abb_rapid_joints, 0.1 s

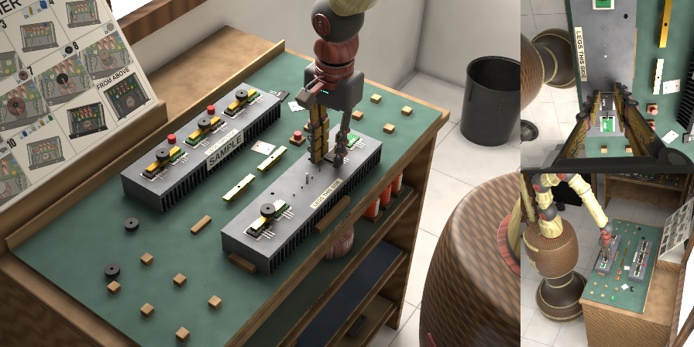R joints 61 0 44 105 1 30 82, 239 -378 85, 0 0 -100, 60 -80 0, 27. Torso joints 218. Base. Camera 616 502 890, -20 -72 -67, -96 28 -2
MoveAbsJ [61.4,0.4,44.5,105.3,0.5,29.8,81.6], vmax, fine, tool0;
g_MoveTo 27.2;
Set_torso [217.7];
Set_base [0.0,0.0,0.0];

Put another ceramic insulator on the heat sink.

MoveAbsJ [61.4,-0.3,44.0,105.6,0.5,30.7,81.6], vmax, fine, tool0;
